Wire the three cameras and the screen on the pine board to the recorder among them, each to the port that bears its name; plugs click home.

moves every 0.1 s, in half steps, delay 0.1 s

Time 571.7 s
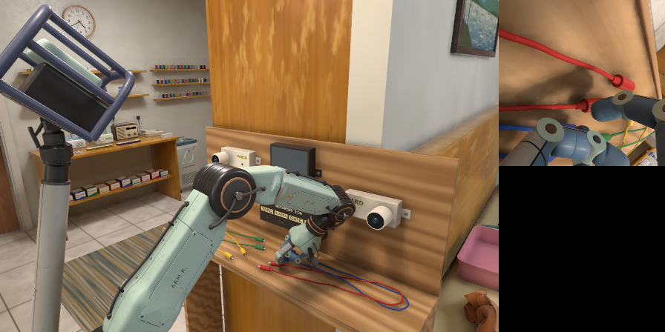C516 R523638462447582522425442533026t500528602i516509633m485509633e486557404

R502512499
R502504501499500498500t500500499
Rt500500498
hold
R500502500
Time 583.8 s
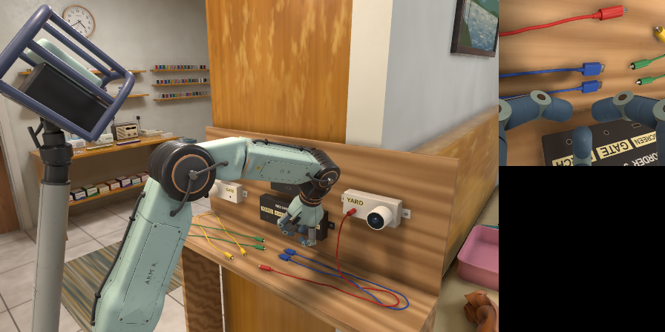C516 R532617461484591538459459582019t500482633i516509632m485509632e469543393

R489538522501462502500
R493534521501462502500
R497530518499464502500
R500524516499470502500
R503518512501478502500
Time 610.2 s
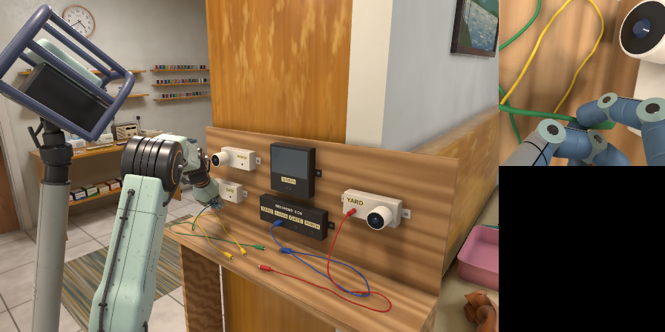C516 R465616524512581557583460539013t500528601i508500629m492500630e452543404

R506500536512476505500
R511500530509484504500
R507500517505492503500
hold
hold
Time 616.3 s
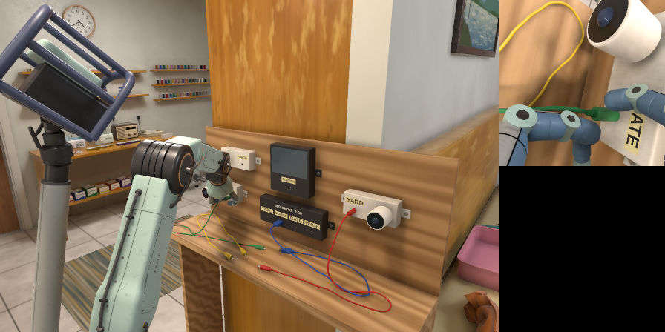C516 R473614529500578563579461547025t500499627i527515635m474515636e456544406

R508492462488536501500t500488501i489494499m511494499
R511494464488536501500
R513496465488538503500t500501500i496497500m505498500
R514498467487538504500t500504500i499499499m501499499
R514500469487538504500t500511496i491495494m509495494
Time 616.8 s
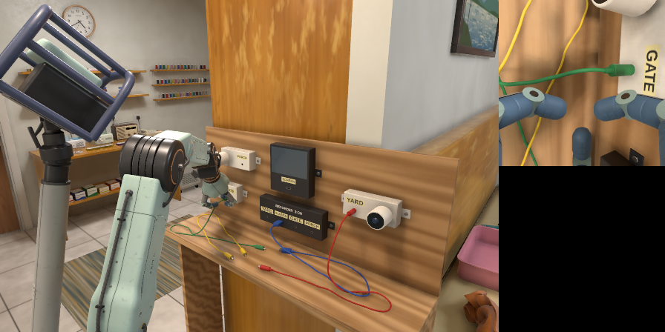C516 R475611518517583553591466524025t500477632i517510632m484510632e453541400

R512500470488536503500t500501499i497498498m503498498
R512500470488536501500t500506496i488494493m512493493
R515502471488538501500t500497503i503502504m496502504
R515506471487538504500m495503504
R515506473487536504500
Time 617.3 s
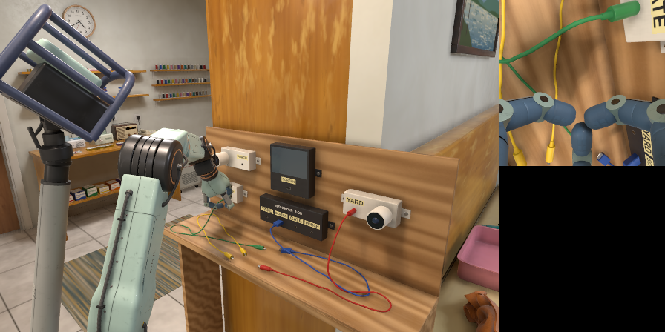C516 R479612509530589535595470495007t500485630i509505628m492505628e452542401

R515504473488536503500
R515506473488536501500
R515508473488538501500i501500500
R516510475488538503500
R514510477487536504500
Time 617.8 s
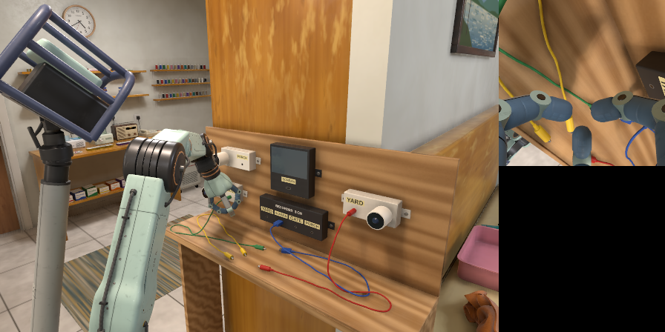C516 R483613501536592513589470466020t500482633i515509633m484509633e453544406

R514512477486536502500
R514514477488538501500
R516514477488538503500
R515518479488536503500
R514520482488536501500
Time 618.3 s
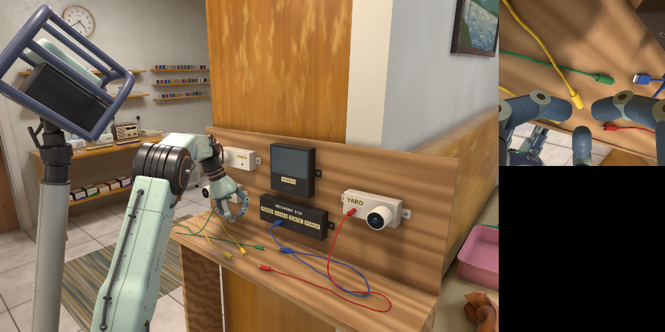C516 R488616494534594490574467441020t500482633i516509633m484509633e454548414

R512522482488536501500
R510526485488536503500
R511530487488534503500
R509534489488534503500
R506532492490528503500
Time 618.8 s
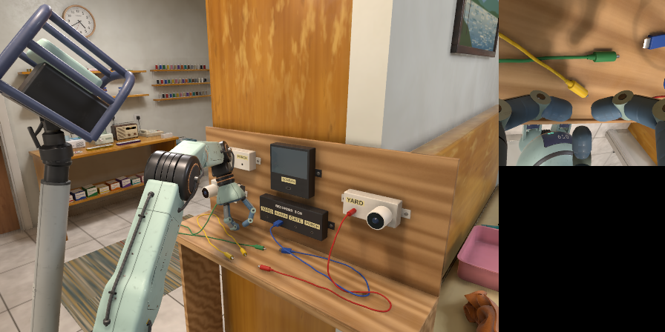C516 R491623489525592470552461424020t500482633i516509633m484509633e457555422

R503528497492522502500
R499516498
R500506500
R500500500500500500500
R500500500
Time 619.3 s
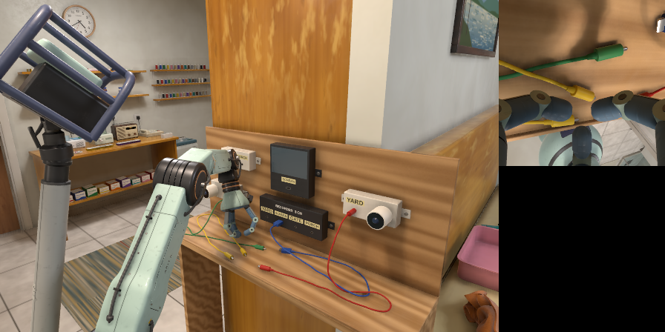C516 R491629487518591462539458418020t500482633i516509633m484509633e459560427

Rt500505504
Rt500514504
Rt500519496
Rt500524485
Rt500524482
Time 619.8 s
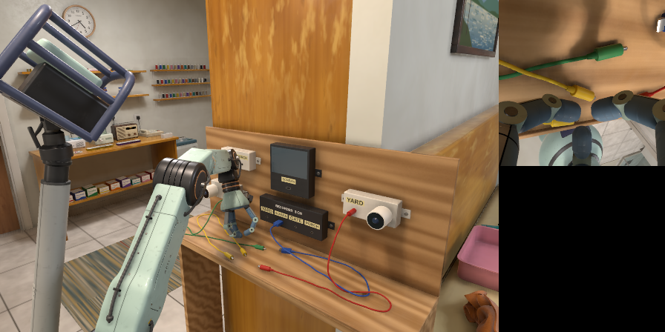C516 R491629487518591462539458418012t500494636i516509633m484509633e459560427

Rt500521481
Rt500518480
Rt500513484
hold
hold
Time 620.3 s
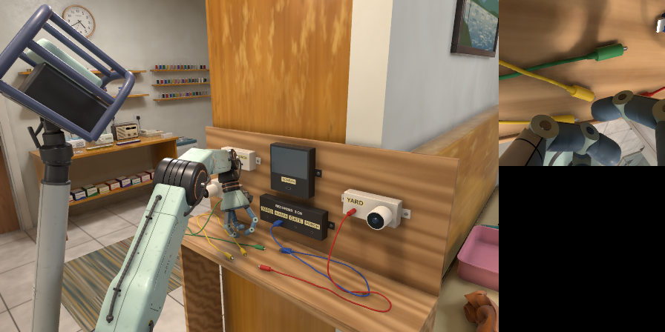C516 R491629487518591462539458418025t500525607i516509633m484509633e459560427

R500518500500506500500
R498536501500512500500
R499548502500512500500
R497546503500508500500
R497538503500504500500
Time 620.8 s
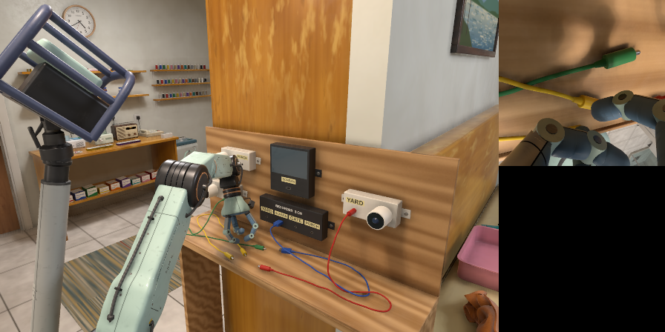C516 R491635488516591461534458416027t500529603i516509633m484509633e460562429

R499526502
R501514502t500500499
Rt500499498
hold
hold
R500502500t500500501
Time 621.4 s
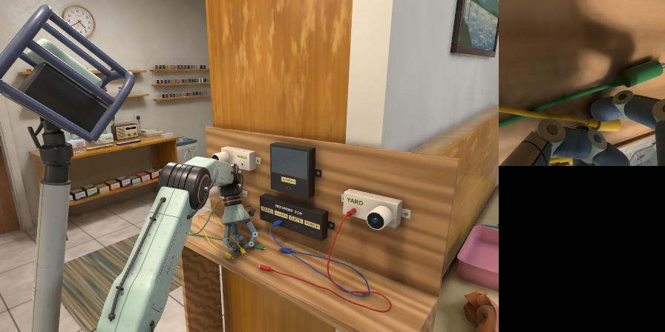C516 R490641488515591460533457416027t500528601i516509633m484509633e461563431

hold
hold
hold
R500502500
R500504500
Rt500500499
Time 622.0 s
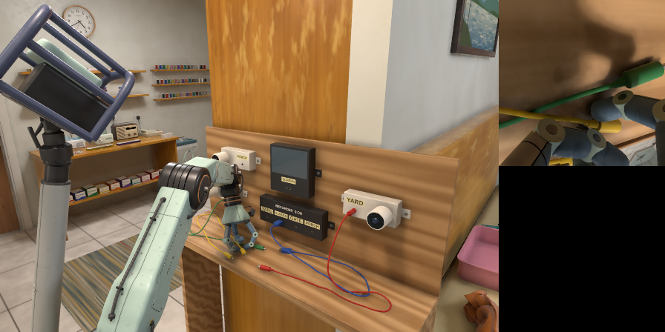C516 R490642488515591460533458415027t500528602i516509632m484509633e461563431

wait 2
R501500496
R500498492
Rt500500501
R499498498
hold
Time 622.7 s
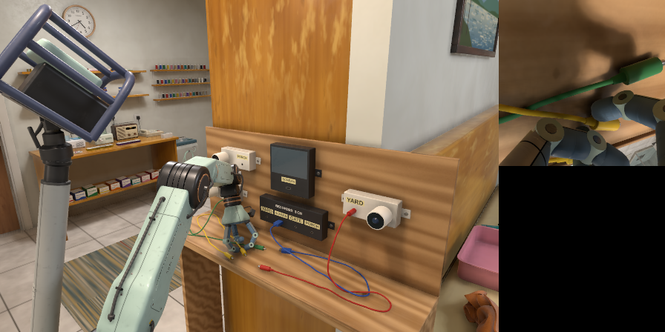C516 R490641487515591460533457416027t500528602i516509633m484509633e461563430

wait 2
Rt500500499i496498501m504497501
Ri491495502m509495502
Rt500500499i488493495m512493495
Ri487492492m513492492
Ri489494491
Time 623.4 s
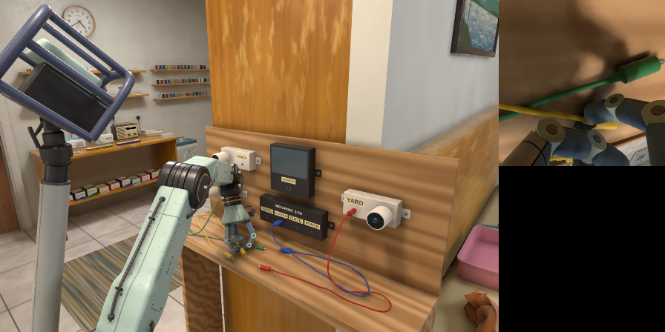C516 R490641487515591460533458416016t500528601i509504633m491505633e461562430

Rt500500501i491497494m509497494
Ri492499495m508499495
Rm508500496
Rt500500501i492500496
hold
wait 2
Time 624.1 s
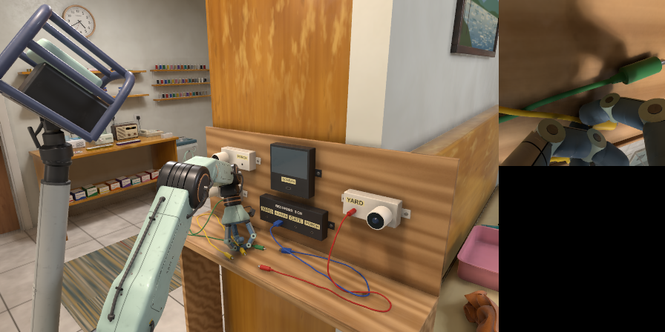C516 R490641487515591460533458416014t500528603i509502631m491502631e461562430

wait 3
R494480500
R485454498500498500500
R477436498502490499500
R473426501504480499500
R472426504506470500500
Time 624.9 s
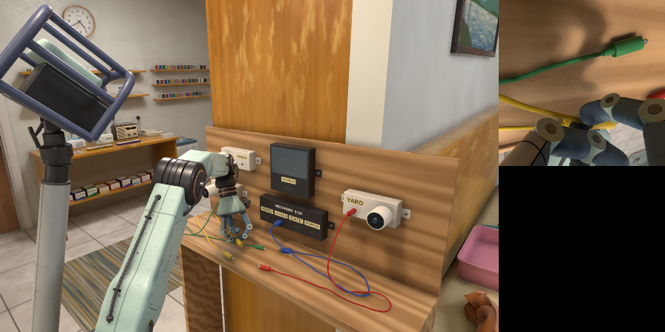C516 R487631487517591462537458417014t500528603i509502631m491502632e459559427

R474432505506464500500
R477438507508462498500
R479442508508462500500
R481446507508462500500
R484448509508462500500
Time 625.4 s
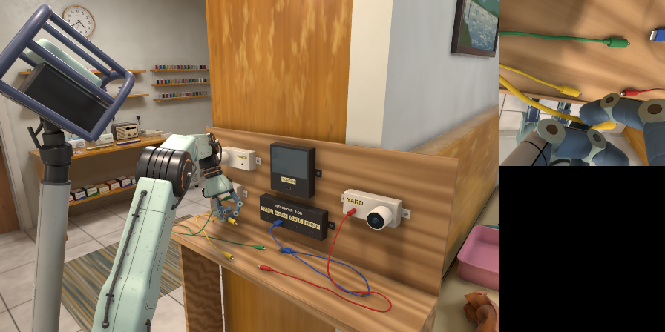C516 R481613489528593477563464431015t500528603i509502632m491502632e453551418

R484452511508462498500
R485454513508462498500
R485454513508462500500
R487456512508462500500
R489458512508462500500
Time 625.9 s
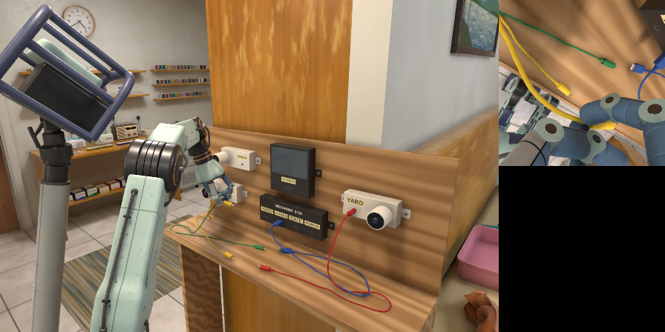C516 R477601493534594495583467455014t500528603i509502632m491502632e451545410

R489462513508460500500
R490464515508462500500
R490464517508462500500
R492464517508462500500
R494466516510460497500
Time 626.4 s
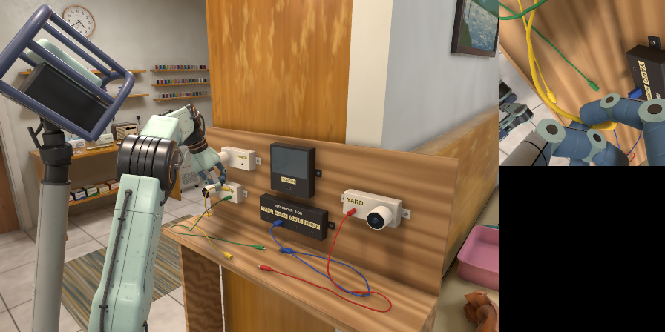C516 R474590498533593514594469485015t500528603i509502632m491502632e450542402

R497470518510462497500
R497472519508462500500
R498474521508462500500
R500476523508462500500
R502478522508462500500
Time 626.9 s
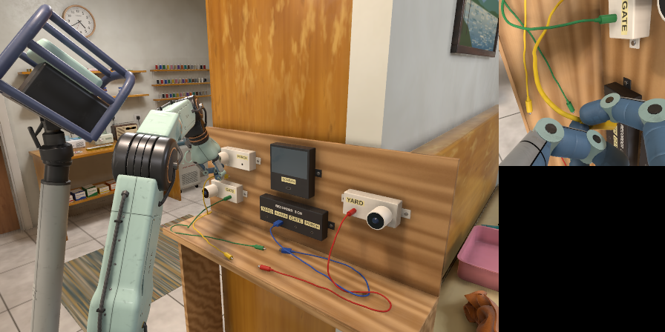C516 R473583503526591532593468517014t500528603i509502632m491502632e451540397

R505482524508462500500
R508486527510462499500
R511490532510462499500
R518496534508462498500
R520504536508464498500
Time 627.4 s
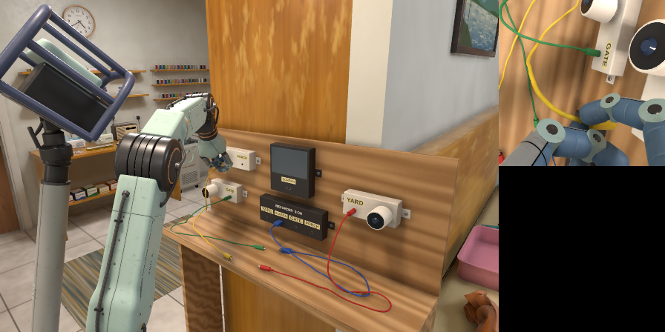C516 R474578511512588546582465546015t500528603i509502632m491502632e452540397

R525512537506476498500
R528516534504486499500
R519514522
hold
hold
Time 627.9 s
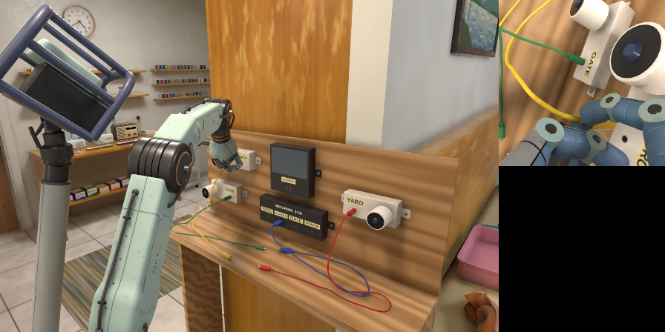C516 R480582519505586550573463558014t500528603i509502632m491502632e455543404

hold
hold
hold
R504494499502500499500
R510490497503502497500
R512488497505502496500
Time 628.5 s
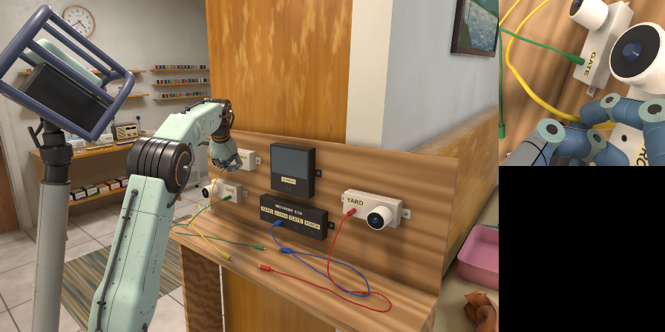C516 R480581519505586551573462557015t500528603i509502632m491502632e455543404

R510490497505502496500
R511498501
R511504503
R509506504
R509504502
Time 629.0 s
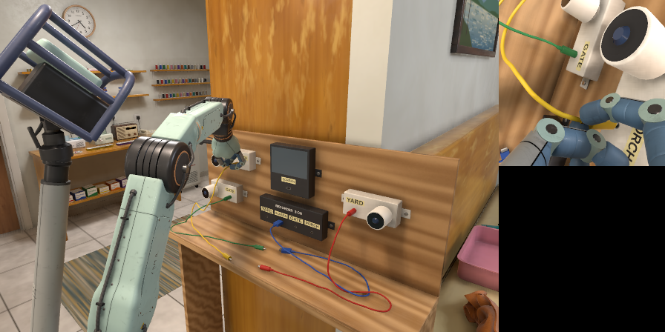C516 R483579519507584553573459555014t500528603i509502632m491502632e455543403

R509504504
R509506504
R506504507
R507500509
R507498510
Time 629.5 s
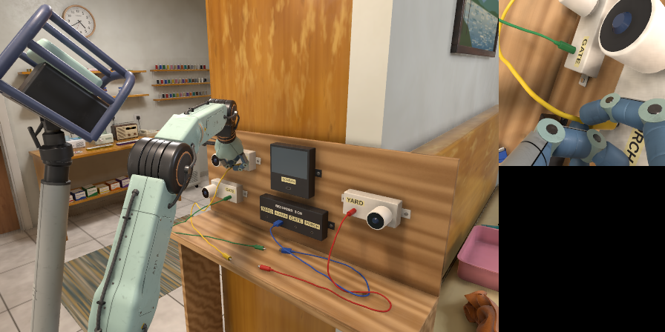C516 R485581520507584553573459555015t500528603i509502632m491502632e456544404

R512498513
R515500515
R515502517
R516502518
R517502516
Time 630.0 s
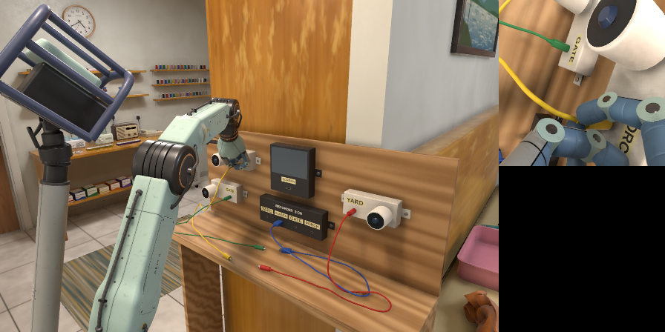C516 R487580522507584553573459555014t500528603i508499630m491498630e457546408

R515502515t500500498
hold
Rt500500499
hold
R509504510t500500501
R502504501t500500501
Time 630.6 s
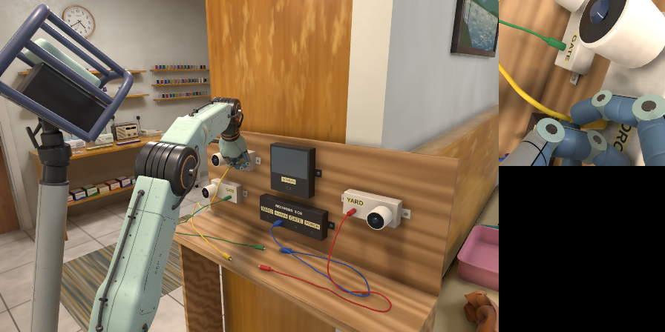C516 R488580523508584554573459555017t500528601i508494628m491494628e458547409

R495504495
R494502493
R494502493
Rt500500499
Ri492500496m508501496
